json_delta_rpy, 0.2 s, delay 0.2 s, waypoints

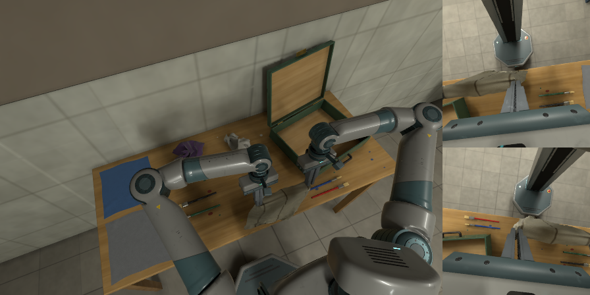R 389 -211 287, -19 0 -98, 1 100 0, 7. L 391 17 288, -20 0 -98, 0 100 0, 2. Base. Camera 139 231 1168, 52 -16 -84, -36 -93 -4

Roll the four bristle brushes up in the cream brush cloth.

{"right": {"position": {"x": -16.8, "y": -0.7, "z": -30.1}, "rotation": {"roll": -0.1, "pitch": 8.8, "yaw": 0.2}, "grip": 0.05}, "left": {"position": {"x": -16.3, "y": 0.1, "z": -29.2}, "rotation": {"roll": 0.2, "pitch": 8.6, "yaw": 0.0}}, "base": {"forward": -0.1, "left": 0.4, "turn_left": 0.0}}
